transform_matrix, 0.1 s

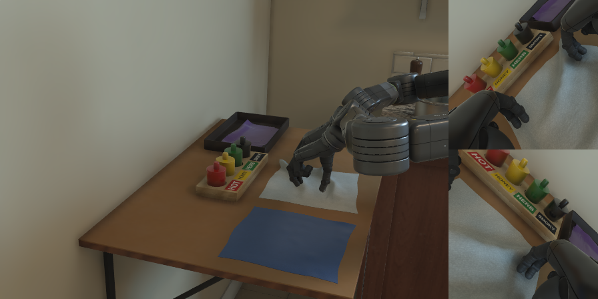R 480 -47 915, 2 0 -100, 98 20 2, 53, tips 15 10 124, 24 78 126, 6 77 125, -10 40 66, -21 39 60. L 443 136 948, 0 0 -100, -98 20 0, 50, tips 15 -14 124, 23 -79 125, 6 -79 125, -10 -40 66, -21 -39 59. Base. Camera 145 1395 1531, 37 -86 -36, -92 -40 1
right matrix: -0.197 0.980 0.016 0.480 0.980 0.197 0.003 -0.047 0.000 0.016 -1.000 0.915; gripper: 0.053; thumb: 0.015 0.010 0.124; index: 0.024 0.078 0.126; middle: 0.006 0.077 0.125; ring: -0.010 0.040 0.066; little: -0.021 0.039 0.060
left matrix: -0.201 -0.980 0.001 0.443 -0.980 0.201 -0.003 0.136 0.003 -0.002 -1.000 0.948; gripper: 0.050; thumb: 0.015 -0.014 0.124; index: 0.023 -0.079 0.125; middle: 0.006 -0.079 0.125; ring: -0.010 -0.040 0.066; little: -0.021 -0.039 0.059
base: 0.000 0.000 0.000

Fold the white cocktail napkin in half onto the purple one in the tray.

right matrix: -0.197 0.980 0.019 0.481 0.980 0.197 0.004 -0.047 0.000 0.019 -1.000 0.914; gripper: 0.031; thumb: 0.016 0.029 0.122; index: 0.023 0.068 0.124; middle: 0.006 0.068 0.123; ring: -0.010 0.041 0.064; little: -0.020 0.040 0.058
left matrix: -0.201 -0.980 0.002 0.443 -0.980 0.201 -0.003 0.137 0.002 -0.002 -1.000 0.948; thumb: 0.015 -0.015 0.124; ring: -0.010 -0.040 0.067; little: -0.021 -0.039 0.060
